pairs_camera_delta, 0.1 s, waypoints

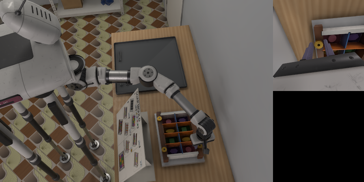R 335 287 1301, 8 57 82, -97 24 -7, 35. Base. Camera 1336, -7 -56 -82

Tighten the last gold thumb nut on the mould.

position x=-1 y=-1 z=+0 rotation rx=-3.2 ry=-22.0 rz=-32.2 | base forward=+0 left=+0 turn_left=+0.0
